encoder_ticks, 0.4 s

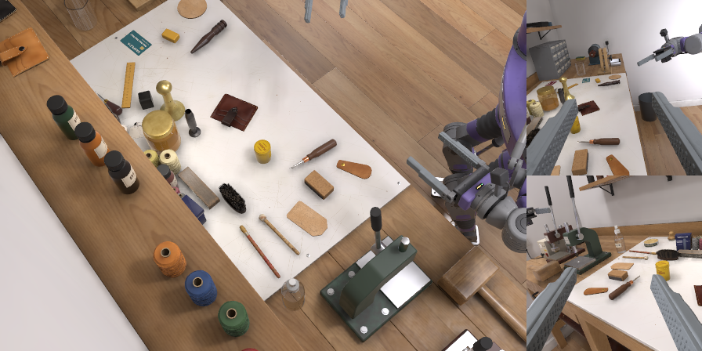R joints 10 34 113 86 98 101, 547 -38 206, 2 100 -7, 95 -4 -32, 80. L joints 66 5 119 92 110 84, 308 380 290, 71 -70 -7, -70 -71 -2, 80. Torso joints 287. Camera 506 1003 1380, 11 -44 -89, -99 -12 -6
2159,2435,3333,3028,3162,3193,80,2798,2101,3398,3090,3304,3001,80,287

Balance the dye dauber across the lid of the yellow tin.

2159,2436,3333,3029,3162,3193,80,2777,2099,3383,3051,3274,2987,45,287
